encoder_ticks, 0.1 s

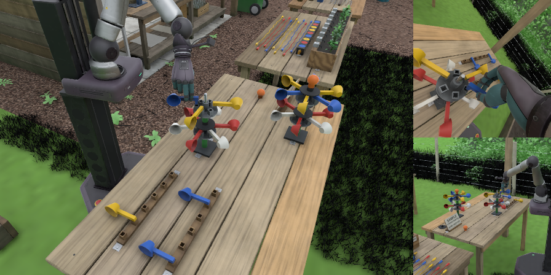R joints -59 31 -78 118 -5 34 65, 449 -131 263, 1 -2 -100, 30 -95 2, 7, tips 15 36 124, 23 58 125, 6 58 125, -10 43 56, -22 42 51. Torso joints 687. Base. Camera 695 -961 827, -15 73 -66, 97 22 2
1376,2399,1165,3389,1993,2439,2791,7,15,36,124,23,58,125,6,58,125,-10,43,56,-22,42,51,687,0,0,2048

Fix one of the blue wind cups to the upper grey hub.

1391,2408,1181,3398,2000,2420,2791,0,14,53,118,23,50,123,5,49,121,-10,43,56,-21,42,51,687,0,0,2048
